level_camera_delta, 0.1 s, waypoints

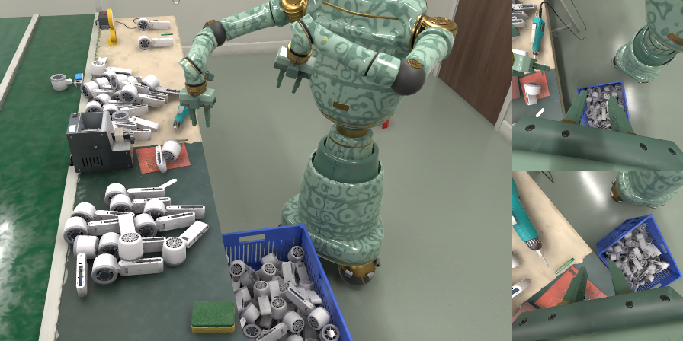R -164 848 1399, 8 100 0, 97 -8 -22, 38. L 112 657 1308, -16 93 33, 95 24 -18, 38. Camera 1685, 2 60 80, 100 -3 0

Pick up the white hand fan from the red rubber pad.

R500501500500500500500 L500550499
